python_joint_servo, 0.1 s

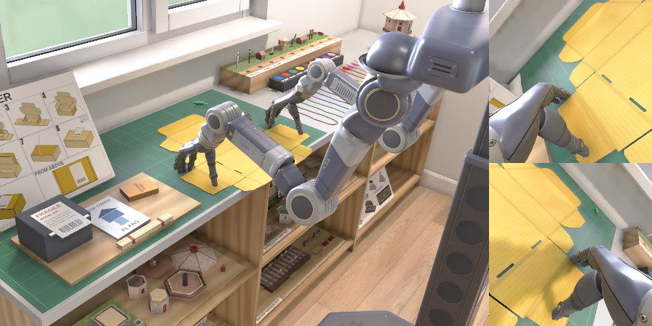R joints 4 25 -1 82 6 -76 -11, 560 -205 779, -9 -1 -100, 99 14 -9, 96, tips 15 -10 124, 21 101 126, 4 110 124, -13 104 122, -28 102 104. L joints 17 25 -20 83 11 -74 -4, 560 200 778, -8 2 -100, -99 14 8, 96, tips 15 10 124, 21 -103 125, 4 -107 125, -13 -104 122, -28 -103 103. Torso joints 549. Base. Camera -292 1171 1572, 51 -70 -50, -78 -62 6
right.servo_j([0.069, 0.432, -0.014, 1.438, 0.112, -1.323, -0.195])
right.gripper.move(0.096)
right.move_thumb(0.015, -0.010, 0.124)
right.move_index(0.021, 0.101, 0.126)
right.move_middle(0.004, 0.110, 0.124)
right.move_ring(-0.013, 0.104, 0.122)
right.move_little(-0.028, 0.102, 0.104)
left.servo_j([0.290, 0.441, -0.341, 1.446, 0.187, -1.297, -0.076])
left.gripper.move(0.096)
left.move_thumb(0.015, 0.010, 0.124)
left.move_index(0.021, -0.103, 0.125)
left.move_middle(0.004, -0.107, 0.125)
left.move_ring(-0.013, -0.104, 0.122)
left.move_little(-0.028, -0.103, 0.103)
torso.move(0.549)
base.move(0.000, 0.000, 0.000)

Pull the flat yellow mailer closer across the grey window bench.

right.servo_j([0.078, 0.349, -0.011, 1.537, 0.112, -1.381, -0.202])
right.gripper.move(0.086)
right.move_index(0.021, 0.106, 0.125)
right.move_middle(0.005, 0.095, 0.127)
right.move_ring(-0.013, 0.105, 0.122)
right.move_little(-0.028, 0.103, 0.103)
left.servo_j([0.307, 0.352, -0.344, 1.551, 0.166, -1.347, -0.083])
left.gripper.move(0.085)
left.move_index(0.021, -0.102, 0.125)
left.move_middle(0.005, -0.097, 0.126)
